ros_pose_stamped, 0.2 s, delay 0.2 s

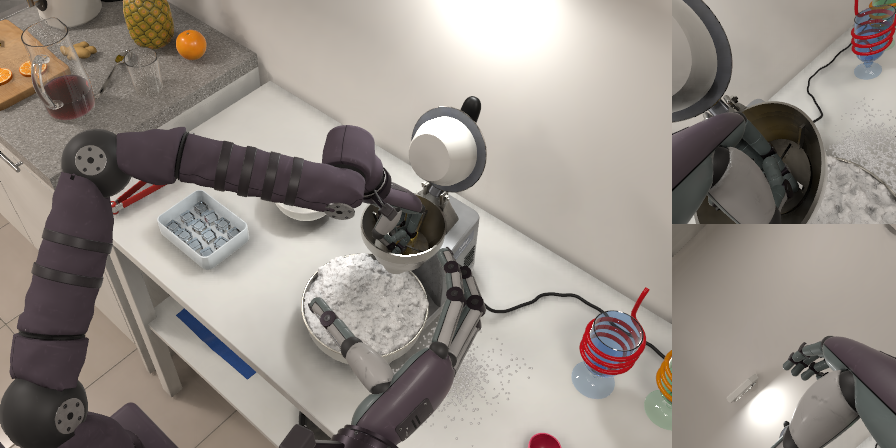R 336 -181 606, 59 81 1, 77 -57 29, 114, tips 15 -24 137, 21 109 141, 4 109 141, -13 110 136, -28 111 118. L 652 43 182, -21 -9 -97, -95 26 18, 0, tips 21 -47 90, 16 -39 139, 6 -35 80, -9 -32 70, -22 -31 63. Camera 6 -438 1175, 47 46 -75, 68 -73 -1
right_pose: {position: {x: 0.3357, y: -0.1806, z: 0.6059}, orientation: {x: -0.574, y: -0.409, z: -0.673, w: 0.223}}
right_gripper: {position: 0.1142}
right_thumb: {thumb_x: 0.0151, thumb_y: -0.0244, thumb_z: 0.1374}
right_index: {index_x: 0.0211, index_y: 0.1092, index_z: 0.1406}
right_middle: {middle_x: 0.0039, middle_y: 0.1095, middle_z: 0.1405}
right_ring: {ring_x: -0.0126, ring_y: 0.1100, ring_z: 0.1359}
right_little: {little_x: -0.0281, little_y: 0.1111, little_z: 0.1182}
left_pose: {position: {x: 0.6519, y: 0.0426, z: 0.1819}, orientation: {x: 0.607, y: -0.786, z: -0.028, w: 0.111}}
left_gripper: {position: 0.0000}
left_thumb: {thumb_x: 0.0215, thumb_y: -0.0467, thumb_z: 0.0897}
left_index: {index_x: 0.0162, index_y: -0.0391, index_z: 0.1392}
left_middle: {middle_x: 0.0063, middle_y: -0.0351, middle_z: 0.0797}
left_ring: {ring_x: -0.0087, ring_y: -0.0324, ring_z: 0.0701}
left_little: {little_x: -0.0218, little_y: -0.0312, little_z: 0.0626}

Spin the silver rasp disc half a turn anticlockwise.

right_pose: {position: {x: 0.3355, y: -0.1806, z: 0.6061}, orientation: {x: -0.574, y: -0.409, z: -0.673, w: 0.223}}
left_pose: {position: {x: 0.6676, y: 0.0238, z: 0.1763}, orientation: {x: 0.610, y: -0.780, z: 0.098, w: 0.106}}
left_thumb: {thumb_x: 0.0214, thumb_y: -0.0466, thumb_z: 0.0896}
left_index: {index_x: 0.0142, index_y: -0.0501, index_z: 0.1432}
left_middle: {middle_x: 0.0063, middle_y: -0.0351, middle_z: 0.0804}
left_ring: {ring_x: -0.0087, ring_y: -0.0325, ring_z: 0.0702}
left_little: {little_x: -0.0216, little_y: -0.0308, little_z: 0.0631}
